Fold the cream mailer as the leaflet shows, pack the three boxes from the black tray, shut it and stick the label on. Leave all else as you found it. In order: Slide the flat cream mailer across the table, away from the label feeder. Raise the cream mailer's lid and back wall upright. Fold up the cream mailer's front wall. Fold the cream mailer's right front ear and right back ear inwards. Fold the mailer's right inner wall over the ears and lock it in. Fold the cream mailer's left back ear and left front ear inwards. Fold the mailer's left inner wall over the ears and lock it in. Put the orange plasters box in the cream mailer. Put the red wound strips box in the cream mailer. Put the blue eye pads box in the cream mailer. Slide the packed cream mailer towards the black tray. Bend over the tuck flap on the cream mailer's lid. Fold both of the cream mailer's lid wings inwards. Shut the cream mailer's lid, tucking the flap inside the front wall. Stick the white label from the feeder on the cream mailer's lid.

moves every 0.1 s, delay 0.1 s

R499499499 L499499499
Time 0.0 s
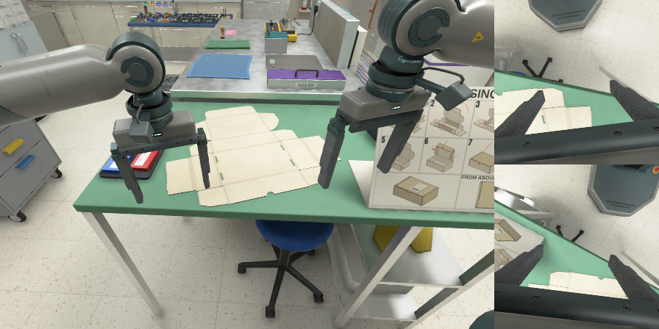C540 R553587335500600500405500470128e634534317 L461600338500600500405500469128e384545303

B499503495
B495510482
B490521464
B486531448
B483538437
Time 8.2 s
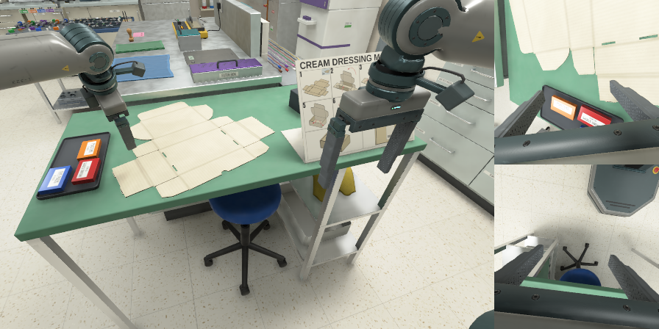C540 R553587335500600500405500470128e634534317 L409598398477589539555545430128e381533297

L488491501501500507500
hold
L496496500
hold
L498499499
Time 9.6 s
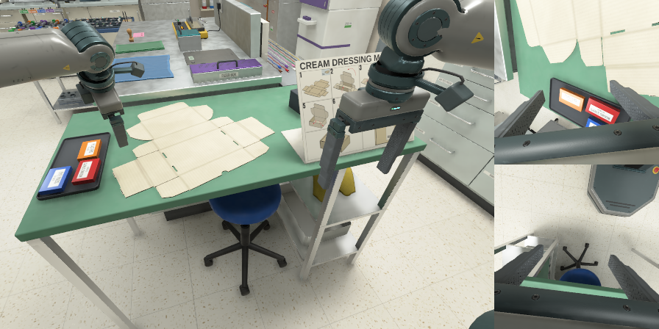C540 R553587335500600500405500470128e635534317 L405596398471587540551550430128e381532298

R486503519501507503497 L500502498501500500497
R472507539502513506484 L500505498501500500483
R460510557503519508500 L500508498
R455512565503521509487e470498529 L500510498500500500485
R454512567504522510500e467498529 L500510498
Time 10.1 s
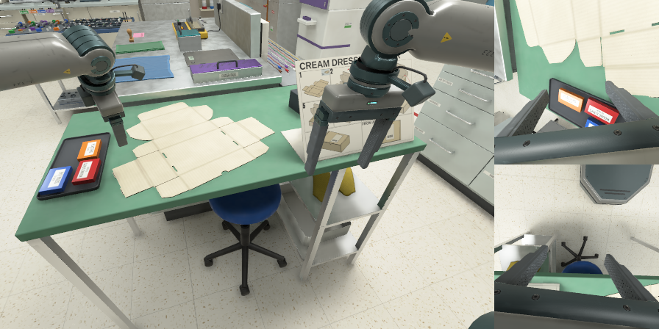C540 R545589346494600501402495482099e631534321 L405597398470587540551550430097e381533298

R454512567504523510486e467498528 L501509497500500500486
R454511568505523510500 L501509497
R454511569505523510487 L501509497500500500485
R453511569505523510500 L500510498
R453512569505523510487e460504528 L500510498500500500486
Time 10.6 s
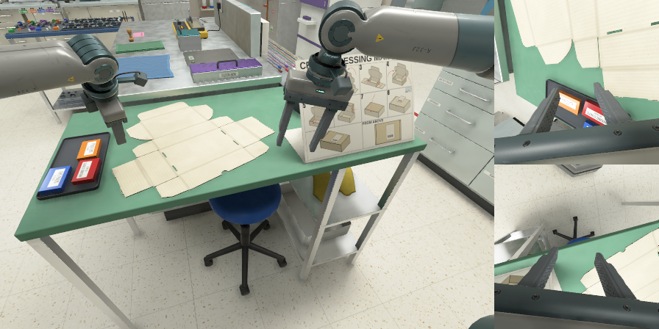C540 R528594372484598509402483511072e619534332 L405601397470587540551550430067e381534298

R454512569505523510500 L501510498
R454511569505523510486 L501510497501500500486
R455511569505523510500 L501509497
R456511570504522510487 L500509497501500500485
R460511572504522510500e450510524 L500509498
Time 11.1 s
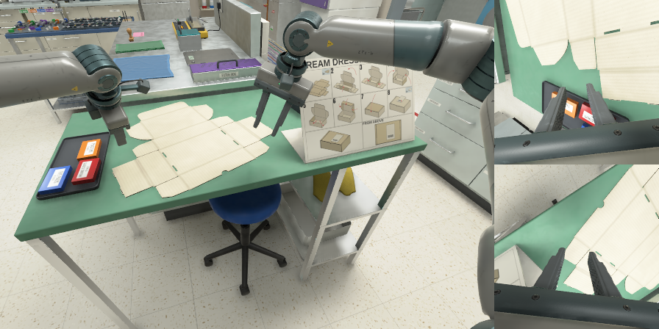C540 R511599398476595519412470538033e603536342 L406605397470586541551551431026e380536298

R464512574504521510491 L500510498500500500486
R470512576505520509500 L501511498
R475512578505518508492 L501513498500500500490
R479512579504517508500 L500517499
R481512579504517508494 L499521500
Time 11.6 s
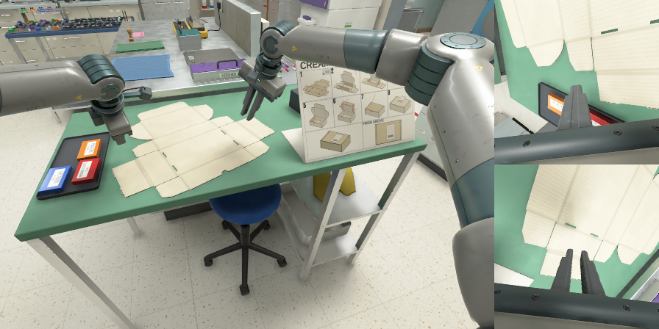C540 R499604427472591530429459557015e585540350 L406610397470586541551551431000e380538298

R483513574504516507500 L499524500
R483513569504515506492 L499524500
R486519557504513505500 L499523500
R489527545503510504500 L499521500
R493535530 L499519500
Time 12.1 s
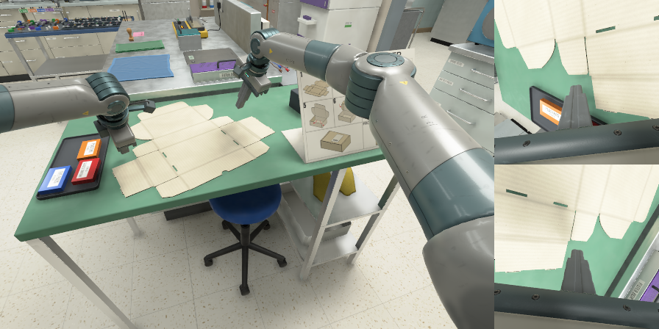C540 R493610454470588538445452568000e561549355 L406619397470586541551551431000e380543299

R496539517502504501500 L500516499
R498537507 L500514499
R499532501 L500512499
R500523499 L500510499
R500513498
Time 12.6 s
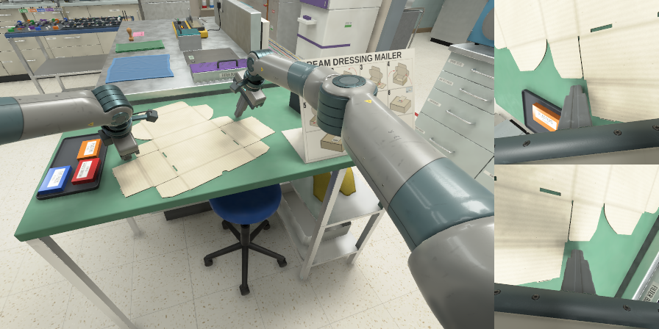C540 R491624460471587540449450570000e549559356 L406625397470586541551551431000e380547299

hold
hold
R501504498 L500505498
R503502495 L503503495
R507500490 L506501491
R512500483499501500500 L509501487499502499500
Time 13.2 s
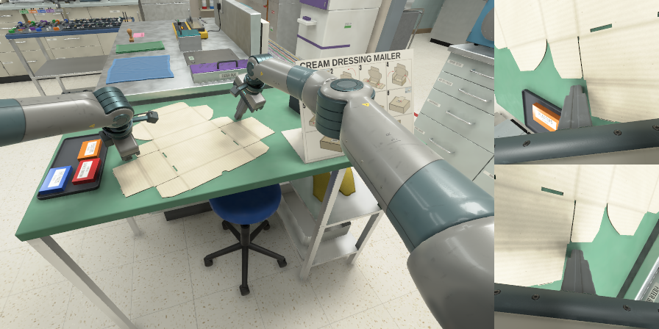C540 R491625461470586541449449570000e548561356 L405625398470586542551551431000e380548300

R517500475499503500500 L511501483499503499500
R522500469499504499500 L512501482499505499500
R523500465499505499500e548485496 L511501483498505499500
R524501463499506499500 L510501484498506500500
R524502460499507500500 L509502484499507500500
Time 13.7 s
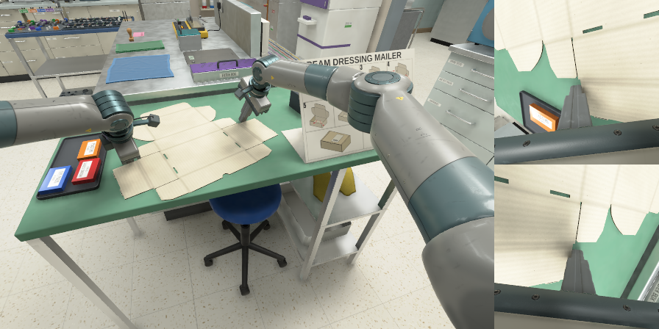C540 R497624453472586543452449571000e566557356 L409625393472586543548552429000e378547298

R525502457499508500500 L510502482499508500500
R526502453499508500500 L510502481499509500500
R526502451498508500500 L510502480499509500500e490496491
R525503449498509499500 L509502480499509499500e490496491
R523503449498509499500 L508502479499509499500e489497490
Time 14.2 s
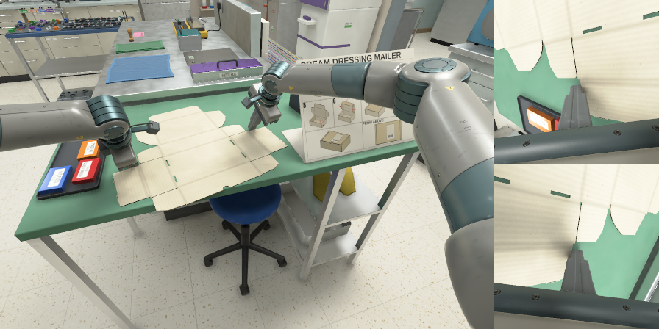C540 R505624438476586546459448575000e585550352 L412624387476586545541552425000e374546295

R521503448499509499500 L506503478499509500500
R519504449499508499500 L505503478499509500500
R517504451498508499500 L505503479499509500500
R515504454498508499500 L504503480498508500500
R513504458498507499500e515497493 L503503482498507500500
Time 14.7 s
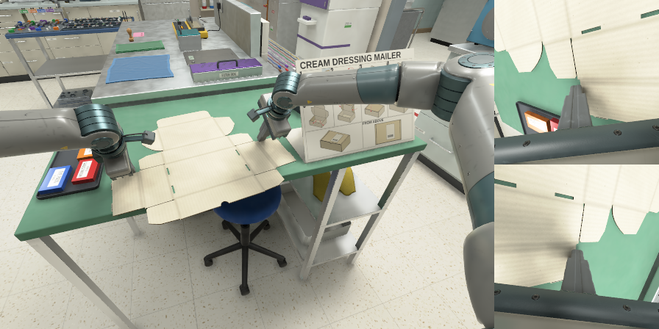C540 R513624420481586548468448579000e598547347 L415624381481586548532552421000e369544290

R511504462498506499500e512496494 L502503484498506500500
R509503467498505499500 L502503486499505500500
R506503476 L501503489499504500500
hold
hold
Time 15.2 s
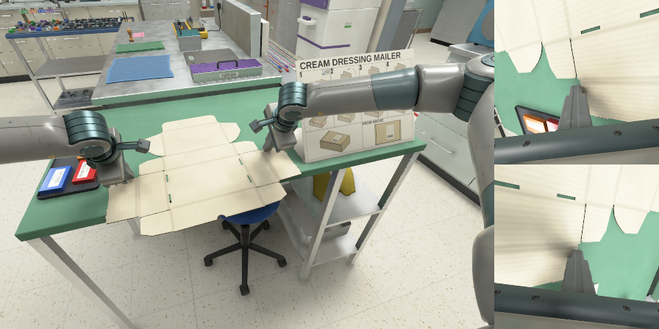C540 R517624407485586549475449582000e604545344 L416624376485586549526552418000e365544287

R501503496
hold
R501503498499500500500
hold
hold
R499495502498500499500
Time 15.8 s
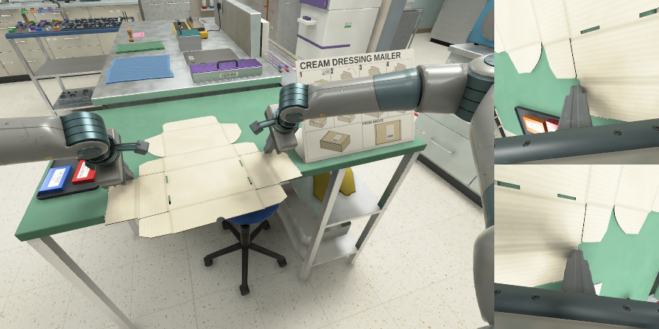C540 R517624406485586549475449582000e604545344 L416624375485586549525551418000e365544286

R498489506496499498500
R496490513493498497500
R494495519491497497500
R495504516490498497500
R496511510491499497500
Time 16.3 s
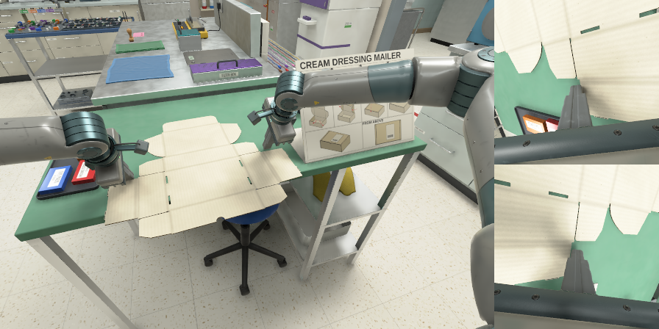C540 R516622409487590542472456585000e601544345 L416624375485586549525551418000e365544286

R499510501
R501507494
R503502489
R505501486500501500500
R505501485500502500500
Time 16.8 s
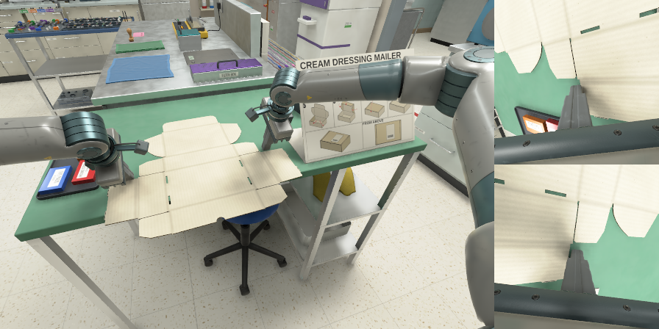C540 R516625410488592536471462588000e597544347 L416624375485586549525551418000e365544286

R505501485499503500500
R504501488
hold
hold
hold
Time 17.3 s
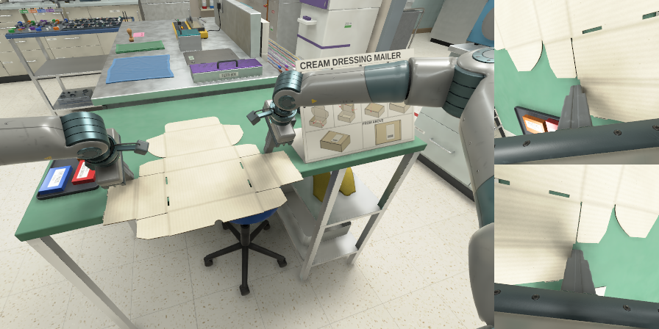C540 R517625406489592536474462589000e600544346 L416624375485586549525551418000e365544286

hold
R492490491498500499500 L499492501497500496500
R481481482496500498517e480485506 L500483504496501491510
R466478467493500497500e470481509 L501481506494502483500
R456482455490500496537e460481512 L502485507492502477524
R450489445488500496500e455484513 L502492506491503472500
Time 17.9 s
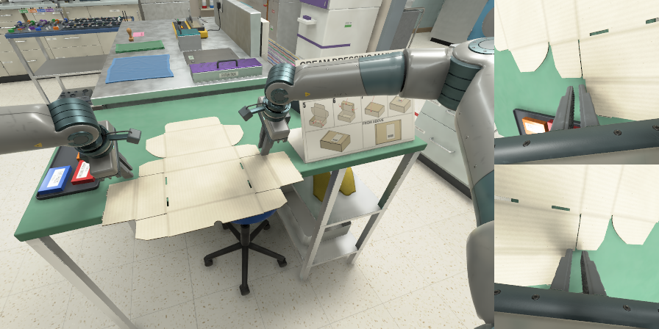C540 R511621400490594532473466590031e596541346 L416621376495589545529545415022e363543284

R448494442488500496523 L504495507490503470515
R447495441488500496500 L505495507491503469500
R447495440488500496523 L505495506491503469514
R447495440487500496500 L505494506491503469500
R448496440487500496522 L504493506490503469515
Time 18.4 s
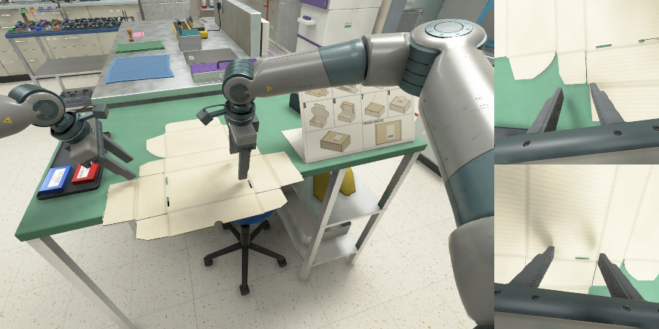C540 R492619379496598517472482594086e579536351 L417619378531589532538519410053e359551280

R448497441487500497500e442498506 L504493506490503469500
R450499444488500497519 L505492506490503469514
R457505455491500498500 L504492506491503469500
R466512468 L504491506491503469515
R478519482 L503491506491503469500
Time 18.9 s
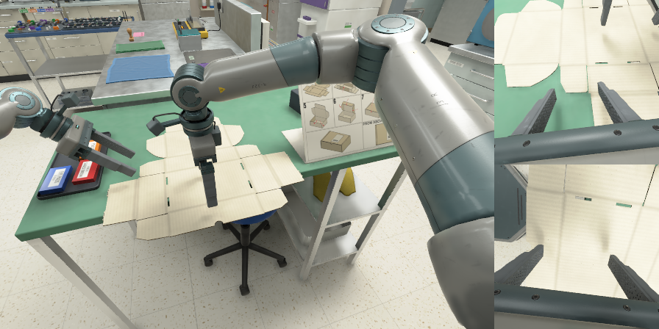C540 R473619359500600502472498596127e558535353 L419617381565573519537491407095e361564283

R487523490501500501500 L504491506491503470511
R495518496506500503500 L505494505492502477500
R498512498511499504500 L506498503495501485500
R500505498515499505500 L506501501497500492500
R501503499517500505500 L506503500498499495500
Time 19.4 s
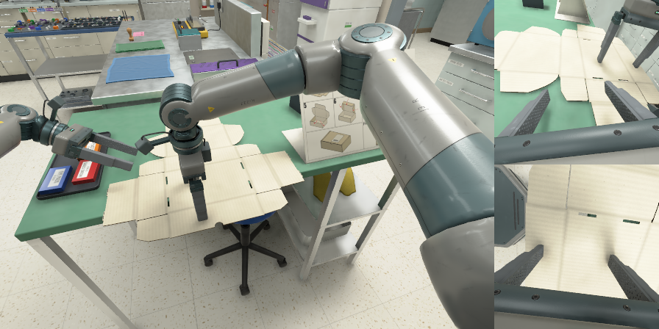C540 R468625355498600507471492596127e552538354 L420615383586550510528471408107e371575291

R501502499517500505500 L505505501498499496500
R501501500516500505500e499492498 L508505502498499496500
R501501500512500504500 L519503506499499495500
R501500499 L532501509500498495500
L542499511501497494500
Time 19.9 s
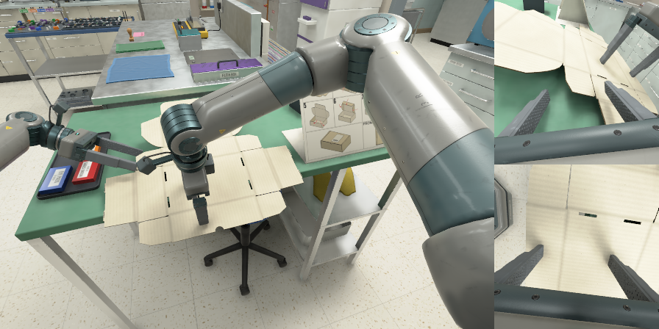C540 R468626356492596527473471592127e552534353 L423617385589545510527467410107e374578293

L547499513502497493500
L549498513502497492500
R501499499499500500500 L547498513503497492500
R501499500494500498500 L536498509503497494500
R501498500488500496500 L522498504504498497500
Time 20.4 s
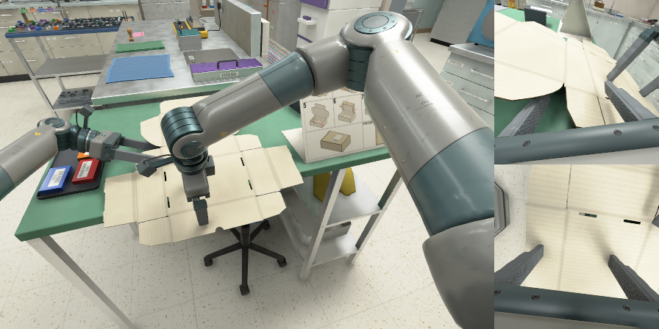C540 R468626355492596528473470592127e552534353 L440617390592536514527466410107e378584295

R500498500483500495500 L510499500504499499500
R500497499481500494500 L504499498504500501500
R500500499480500494500 L503499498504500502500
R500503499480500494500 L503499498504500502500
R500505499484500496500
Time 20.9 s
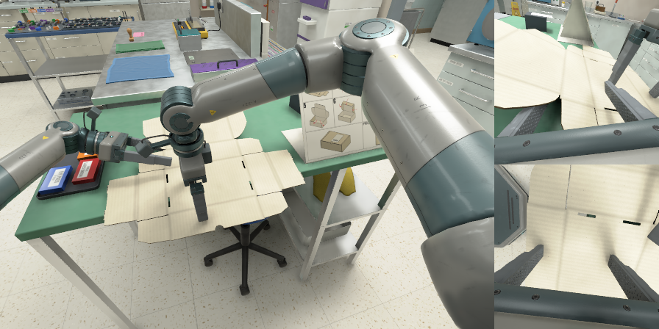C540 R468625356499600507472492596127e552536354 L444617391592535517528470409108e378586294

L501498499
hold
R501506498497499499500
hold
hold
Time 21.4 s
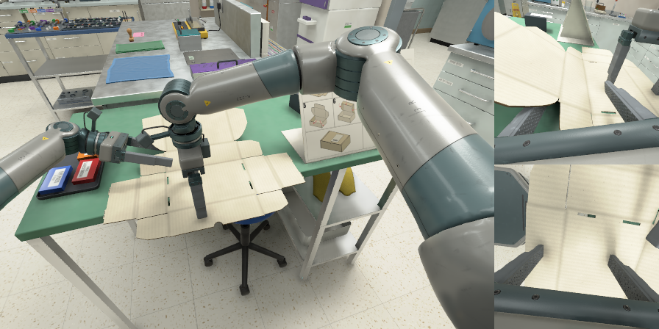C540 R468625356501600498472502596127e551539354 L444617391592535517528472408108e377586294

L506499495507502503500e496497497
L511501491513503506500
R501505497 L516503485518504510500
L519505480519503511496
L519507474517503511500
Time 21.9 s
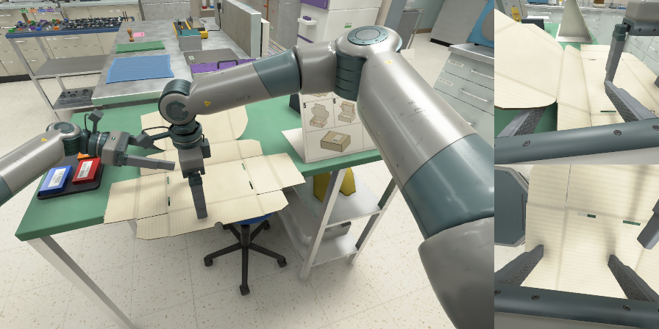C540 R468625356501600499472502596127e551539354 L446618388590538520528485405108e374586291

L518507470515502510494
L516506467512502507500
L514506465509501505496
L512507467506501503500
L511511470504501502500
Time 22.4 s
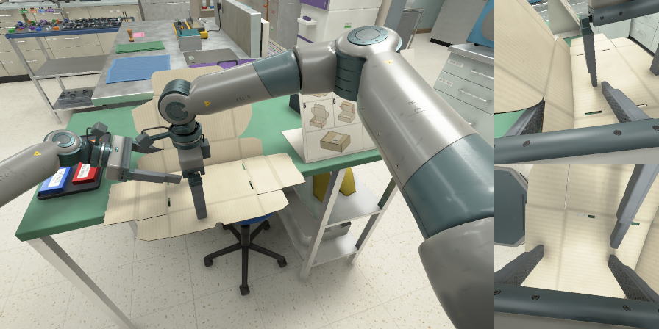C540 R468625356501600498472502596127e550539355 L452619379586544527527505404096e364586282

L508516478
L505518486
L503516492
L502513495500500500497
L501513496500500501497
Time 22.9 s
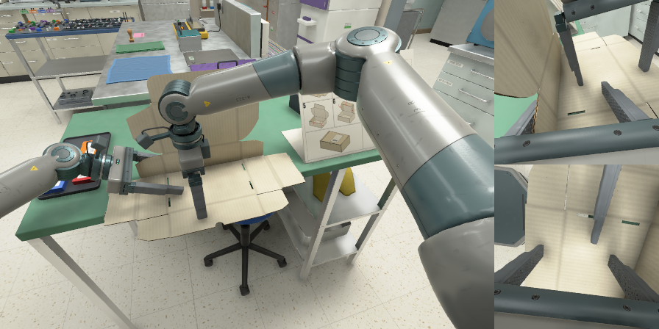C540 R468625356501600498472502596127e550539355 L454622373586543527527507404096e360588277

hold
hold
hold
hold
R502493491503499501500
R505483482509500502500
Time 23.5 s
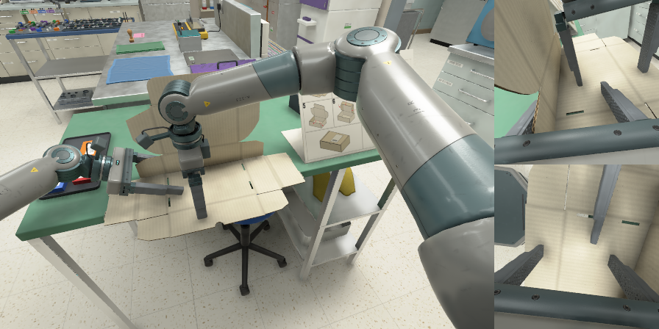C540 R468625356501600498472502596127e550539355 L454622373587542527527506404093e360589277

R507478471518500505500
R509478465526501507500e503460490
R509487465530500509500e494465490
R507494470532500510500e481473491
R505502480533500510500
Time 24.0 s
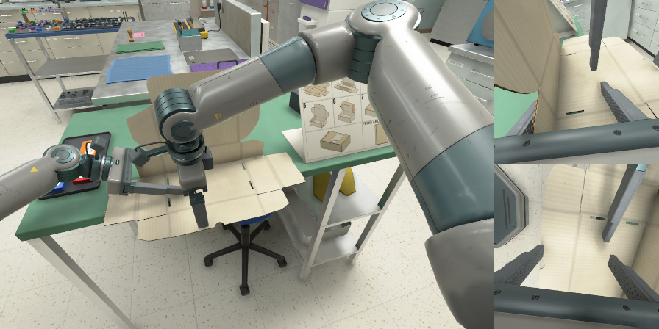C540 R470619347495597522473477594127e552528352 L454622372587541527527505404093e361589277

R501506490532500510500
R495501504523500508500
R489493515
R489479521e504487496
R491469521e513478494
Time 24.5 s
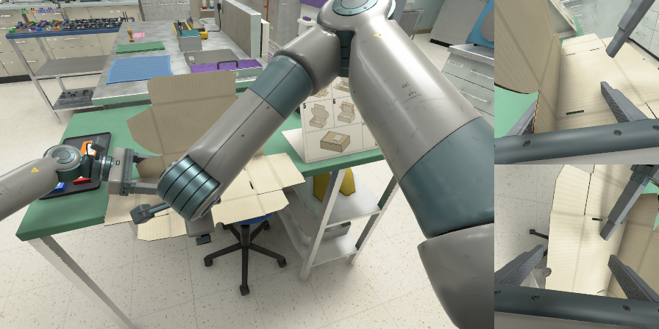C540 R470620344485582555477443579127e541526351 L454622372587541527527505404093e361589277

R492462523500500501500e519475493
R491463529498500500497e522478494
R490472535493500499500
R489483539489500497486
R489497540486500497500
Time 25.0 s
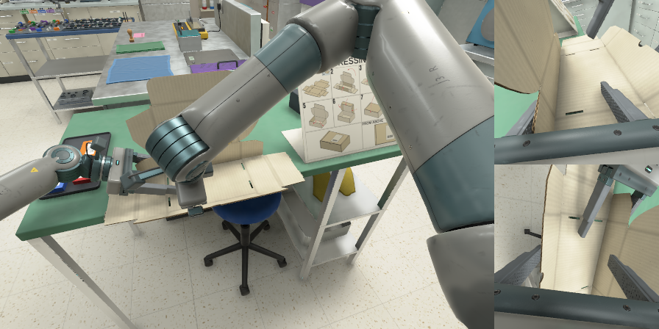C540 R467609353485583553477445580125e547518349 L454622373587541527527505404093e361589277

R490507540487500497487
R492511532490500498500
R497508519495500499500
R512503498500500501500
R527500480504499503497
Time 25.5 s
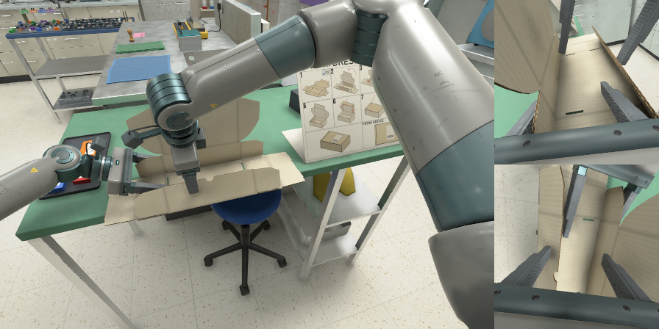C540 R463610365489591539474460588100e551522350 L454622372587541527527505404093e361589277

R539507468507498506500e536499500
R545517464508497509495e542508502
R548522469507496510500
R551522478506497509495
R557516492
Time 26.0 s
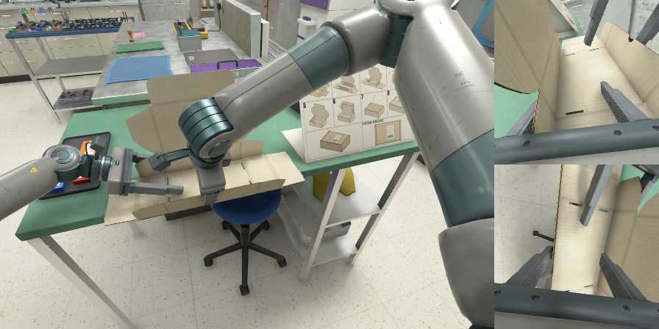C540 R476614355481587546476451584092e563523350 L454622372587541527527505404093e361589277

R562511504502499503495e573516491
R565506514e580512483
R567504519500499500493e584510476
R568503522e585512470
R565503521e580512466
